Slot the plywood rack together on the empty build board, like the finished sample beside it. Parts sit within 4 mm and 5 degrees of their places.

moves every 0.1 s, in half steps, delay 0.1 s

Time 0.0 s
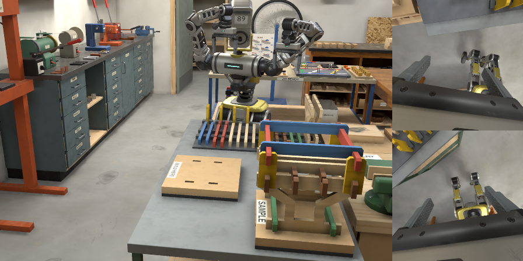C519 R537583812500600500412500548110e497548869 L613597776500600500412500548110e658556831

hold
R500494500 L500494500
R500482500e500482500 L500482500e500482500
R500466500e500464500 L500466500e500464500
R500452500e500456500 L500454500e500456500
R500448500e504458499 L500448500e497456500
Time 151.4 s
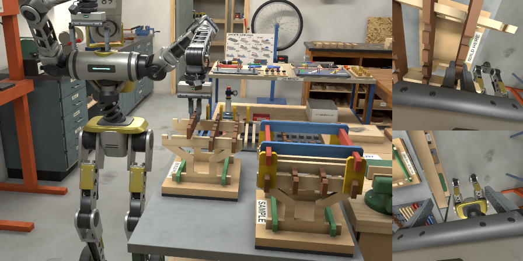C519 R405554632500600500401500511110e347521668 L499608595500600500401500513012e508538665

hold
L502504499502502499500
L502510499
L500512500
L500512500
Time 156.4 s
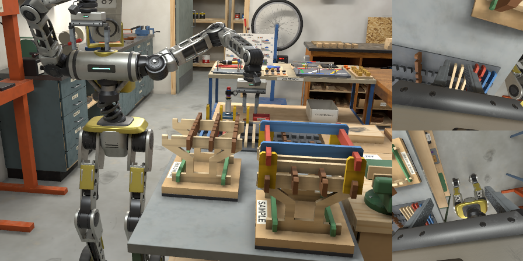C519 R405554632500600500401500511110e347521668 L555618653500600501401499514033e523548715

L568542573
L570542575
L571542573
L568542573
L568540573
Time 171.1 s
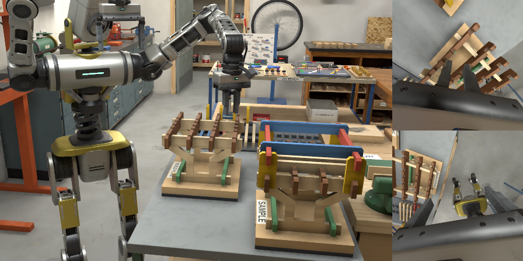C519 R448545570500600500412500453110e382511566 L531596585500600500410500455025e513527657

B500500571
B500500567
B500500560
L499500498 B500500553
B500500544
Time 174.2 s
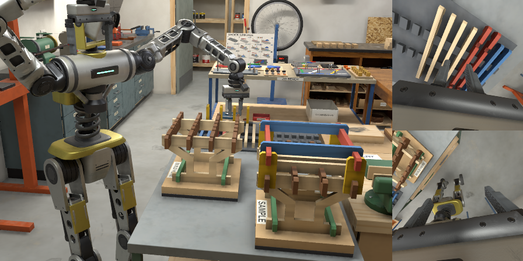C519 R423545553500600500434500425110e360522535 L543636700500600500400500494033e486547730

L499552585500528500500
L501542568500524500500
L501526544502516499500
L500510518
hold
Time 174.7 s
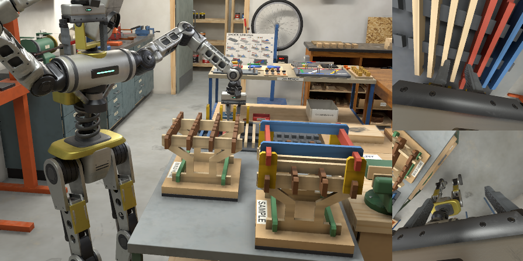C519 R422545552500600500434500425110e360522535 L543647718500600500401500514033e486550731

hold
hold
hold
Le495512507
Le491522513
Le489524515
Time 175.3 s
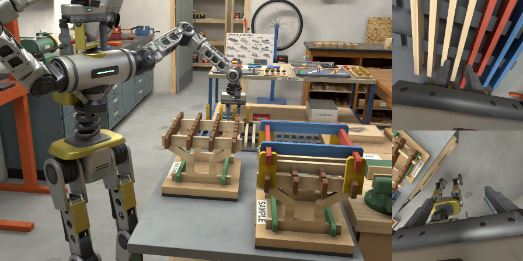C519 R422545552500600500433500425110e360523535 L543647718500600500401500514033e485552733

Le491522513
Le492524512
Le492518509
Le494518508
hold
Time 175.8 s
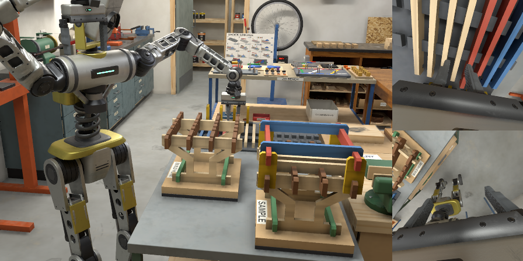C519 R422545552500600500434500425110e360522535 L543647718500600500401500514033e483556735

hold
hold
L499510480500500500492
L494518460
L494524450501500502500
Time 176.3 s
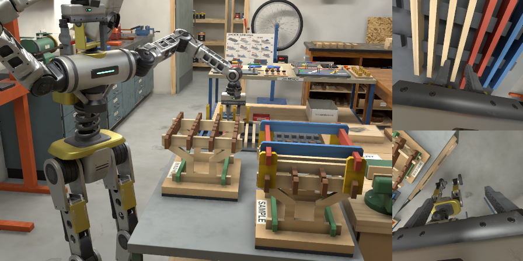C519 R422545552500600500434500425110e360522535 L543648715500600500401500514025e483558735

L494526450
L494530463
L497534479
L498536491
L500532497
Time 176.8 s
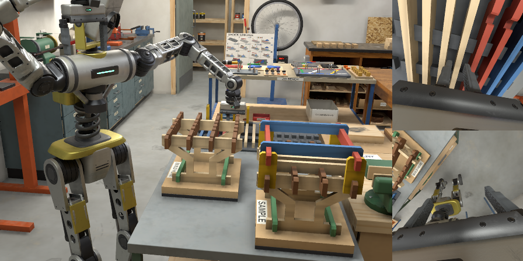C519 R422545552500600500434500425110e360522535 L541656706500600501401500514025e487562733

L500518500
hold
hold
L500500500500500500475
L500500500
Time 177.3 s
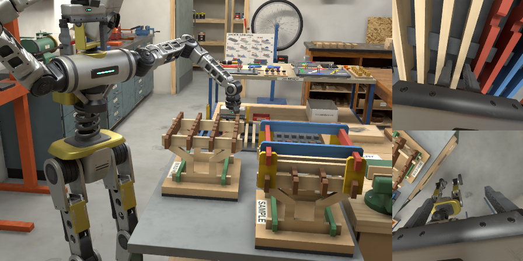C519 R422545552500600500434500425110e360522535 L541660706500600501401500514025e489564732

hold
hold
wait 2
L499468498
L498436491500504500500
L491418468500512500500
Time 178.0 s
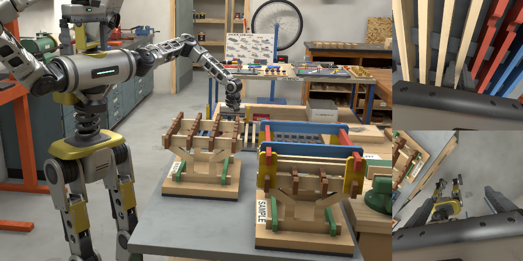C519 R422545552500600500434500425110e360522535 L541655705500600501401500514011e488562733

L486418444498520501500
L482420431500524500500
L479424423500528500500
L479426420500528500500
L479428420498528501500
